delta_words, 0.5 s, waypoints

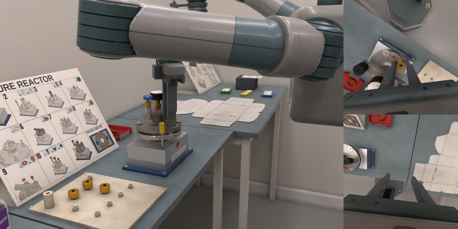R 88 145 1235, 0 100 0, 41 0 91, 70. L -11 273 928, -2 100 3, 28 3 -96, 29. Base. Camera 414, 0 27 96, 100 2 0

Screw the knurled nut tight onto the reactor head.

R right 0 L right 1 up 1 cw 18 close 29 B500500500
